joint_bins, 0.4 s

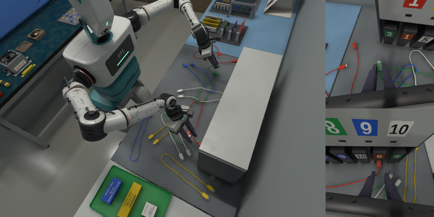R joints 109 28 -120 100 75 -62 86, 574 -150 88, 45 -7 -89, -16 -99 0, 30. L joints 90 64 -95 112 65 -77 71, 520 339 89, 40 14 -91, 34 -94 0, 16. Torso joints 322. Base. Camera 712 -481 968, -33 41 -85, 88 46 -13

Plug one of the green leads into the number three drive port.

133 120 132 121 153 102 167 60 121 121 130 99 136 162 62 0 127 128 128 128
